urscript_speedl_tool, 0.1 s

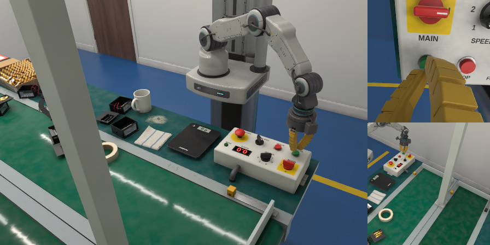R 353 674 816, 0 100 0, -96 0 28, 1. Camera 1557, -3 56 83, 100 6 0

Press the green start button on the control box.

speedl(in_tool([-0.005, -0.011, 0.021, 0.00, 0.00, 0.00]), a=5)
rq_move(252)
